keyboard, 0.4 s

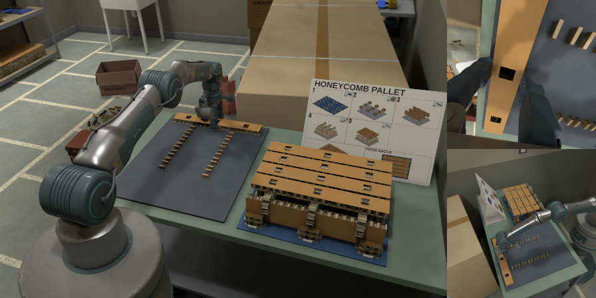R -80 847 1348, 1 100 3, -34 3 -94, 52. Base. Camera 872, -3 58 81, 100 5 0

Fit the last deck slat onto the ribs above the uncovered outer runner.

> d5 r27 s10 x6
